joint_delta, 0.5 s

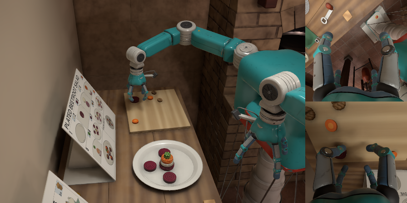R joints 80 75 -81 85 99 -80 -13, 508 -426 81, -1 0 -100, 78 62 -1, 66, tips 0 -40 123, 40 0 123, 0 39 123, -39 0 123. L joints 105 87 -65 131 -55 98 -19, 299 274 277, 0 0 -100, 0 -100 0, 126, tips 0 73 123, 73 0 123, 0 -73 123, -73 0 123. Torso joints 375. Base. Camera 729 781 835, -20 -82 -54, -97 24 0

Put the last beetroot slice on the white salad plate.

R478512494413513507395501t500500500i500500500m500500500r500500500 L496500498503496496500500 T503 B500500500
